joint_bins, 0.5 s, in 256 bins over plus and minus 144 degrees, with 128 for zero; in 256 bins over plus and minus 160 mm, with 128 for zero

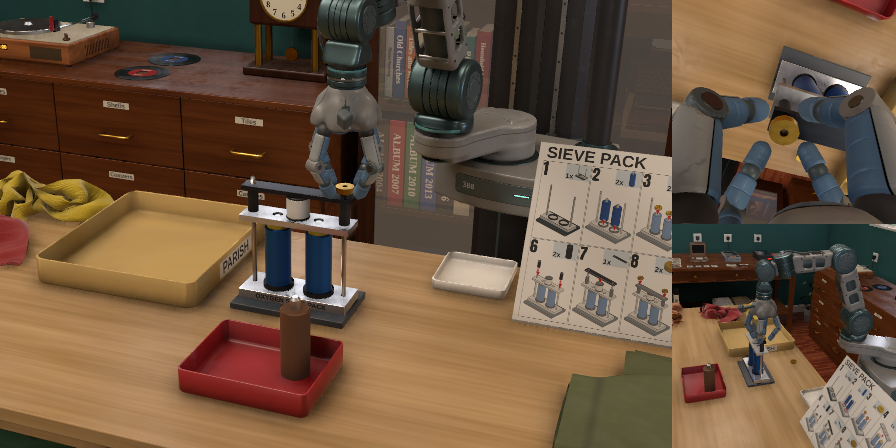R joints 21 -22 15 92 0 73 108, 603 -51 231, 0 0 -100, -28 -96 0, 46, tips 0 -32 157, 32 0 157, 0 33 157, -32 0 157. Torso joints 588. Base. Camera 1859 667 777, -79 -46 -39, -51 86 1

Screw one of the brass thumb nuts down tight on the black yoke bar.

133 121 129 126 129 128 75 76 128 128 128 128 128 128 128 128 128 128 128 128 128 128 128 128
